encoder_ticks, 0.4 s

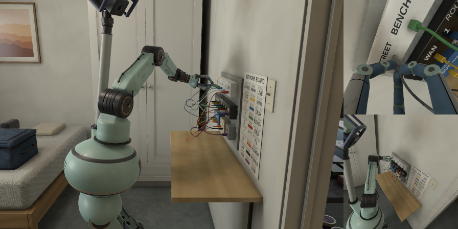R joints -50 47 65 -89 66 -65, 629 407 1142, 91 -30 -28, -25 14 -96, 6, tips 0 -19 145, 6 1 136, -7 -2 136. Torso joints 285. Base. Camera -119 -1138 1344, 29 93 -23, 96 -30 1
1482,2580,2792,1031,2796,1314,6,0,-19,145,6,1,136,-7,-2,136,285,0,0,2048

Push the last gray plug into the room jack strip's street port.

1490,2585,2781,1032,2789,1307,2,0,-13,143,-5,-4,128,6,-3,128,285,0,0,2048
